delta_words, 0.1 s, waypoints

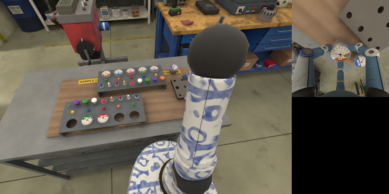R 259 598 431, -1 100 0, 94 1 35, 51, tips 0 -33 146, 29 17 146, -29 17 146. Base. Camera 1542, 0 80 60, 100 0 0

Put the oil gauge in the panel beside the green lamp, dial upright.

R left 38 up 33 near 10 ccw 13 close 15t500527489i468482483m532480482 B500500500
